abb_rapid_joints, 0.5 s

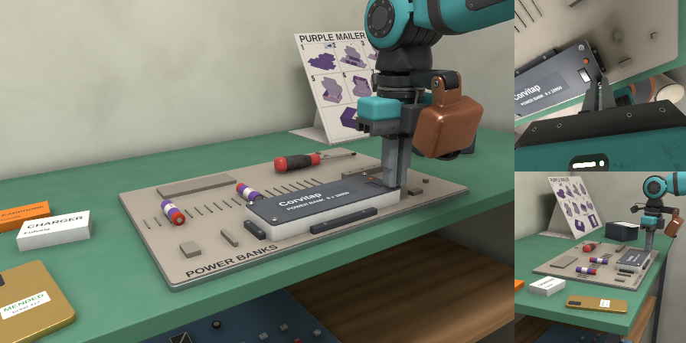R joints 4 -24 127 0 77 -170, 402 -23 901, 0 1 -100, -25 -97 -1, 7. Camera 25 431 1106, 82 -47 -32, -51 -86 -5
MoveAbsJ [4.1,-24.3,127.0,0.3,77.3,-169.9], vmax, fine, tool0;
g_MoveTo 7.0;

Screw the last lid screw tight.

MoveAbsJ [3.8,-24.3,127.1,0.0,77.2,-113.2], vmax, fine, tool0;
g_MoveTo 0.0;
